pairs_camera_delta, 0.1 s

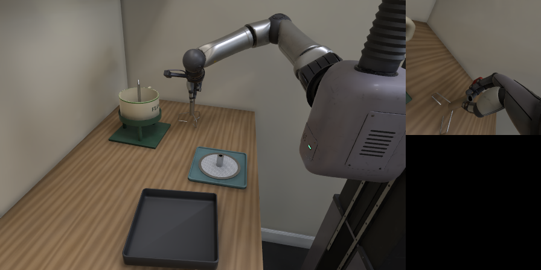R -41 -141 961, -7 81 58, 11 -57 81, 13, tips 12 25 104, 20 49 105, 5 51 105, -8 36 47. Base. Camera 1359, 7 -85 -52

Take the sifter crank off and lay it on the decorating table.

position x=+1 y=+7 z=+4 rotation rx=+1.4 ry=-0.2 rz=+0.6 grip=-13 thumb thumb_x=+0 thumb_y=+8 thumb_z=-2 index index_x=-1 index_y=-3 index_z=-1 middle middle_x=+0 middle_y=-6 middle_z=-3 ring ring_x=+0 ring_y=+0 ring_z=+0 | base forward=+0 left=+0 turn_left=+0.0
